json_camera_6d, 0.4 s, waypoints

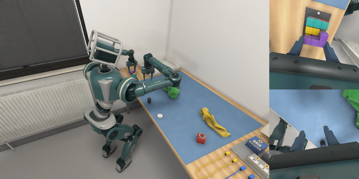R 121 -94 1198, 5 80 59, 99 3 -12, 53. L -27 -203 1463, 5 81 59, -93 26 -28, 56. Base. Camera 777, -5 -81 -59
{"right": {"position": [0.121, -0.094, 1.198], "rotation": [0.113, -0.595, 0.796, 0.992, 0.026, -0.122], "gripper": 0.053}, "left": {"position": [-0.027, -0.203, 1.463], "rotation": [0.375, 0.529, -0.762, -0.926, 0.257, -0.277], "gripper": 0.056}, "base": [0.000, 0.000, 0.000]}

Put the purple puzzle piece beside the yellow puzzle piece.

{"right": {"position": [0.121, -0.094, 1.198], "rotation": [0.113, -0.595, 0.796, 0.992, 0.026, -0.122], "gripper": 0.053}, "left": {"position": [-0.027, -0.194, 1.468], "rotation": [0.374, 0.529, -0.761, -0.926, 0.256, -0.277], "gripper": 0.046}, "base": [0.000, 0.000, 0.000]}
